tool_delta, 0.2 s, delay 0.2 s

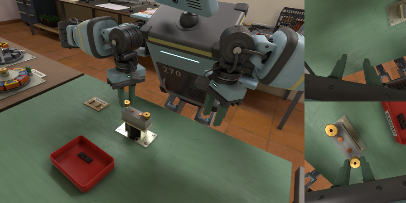R -64 379 537, -1 100 -1, -82 -1 -57, 24. L 190 340 430, -1 100 1, -37 -1 93, 39. Base. Camera 502, 3 57 82, 100 -6 0

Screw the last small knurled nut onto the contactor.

R500499502500500500494 L500500499 B500500500
